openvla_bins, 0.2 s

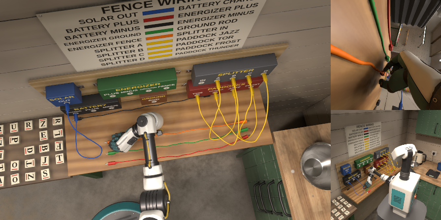R -228 135 1291, -81 -7 58, -27 93 -27, 12, tips 15 27 124, 15 66 126, 7 43 74, -10 40 66, -22 39 60. Base. Camera 1293, 0 -27 -96

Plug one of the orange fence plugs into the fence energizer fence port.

128 130 133 128 128 128 33 128 128 128 128 128 128 128 128 128 128 128 128 128 128 128 128 128 128
